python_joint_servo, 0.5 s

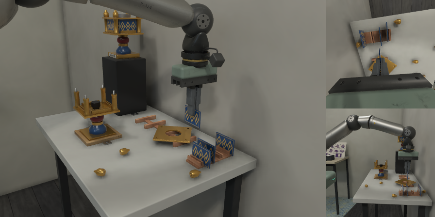R joints -10 51 -32 63 26 72 74, 695 -60 116, 1 0 -100, -100 5 -1, 2. Torso joints 499. Base. Camera 230 -583 357, 55 77 -32, 82 -57 1
arm.servo_j([-0.182, 0.887, -0.551, 1.095, 0.445, 1.264, 1.292])
arm.gripper.move(0.002)
torso.move(0.499)
base.move(0.000, 0.000, 0.000)

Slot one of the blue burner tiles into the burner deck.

arm.servo_j([-0.425, 0.678, -0.579, 1.340, 0.376, 1.234, 1.436])
arm.gripper.move(0.000)
